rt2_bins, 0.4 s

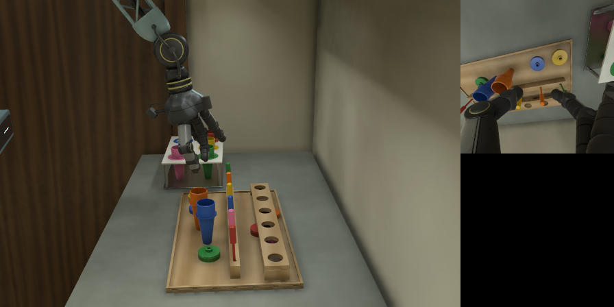R 673 -98 156, 20 -9 -98, 44 90 0, 54, tips 0 -40 176, 30 125 157, 0 37 177, -30 123 158. Camera 508 -1234 570, 20 92 -33, 98 -22 -2

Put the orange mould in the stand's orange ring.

0 118 87 127 127 127 78 163 128 128 128 128 128 128 128 128 128 128 128 128
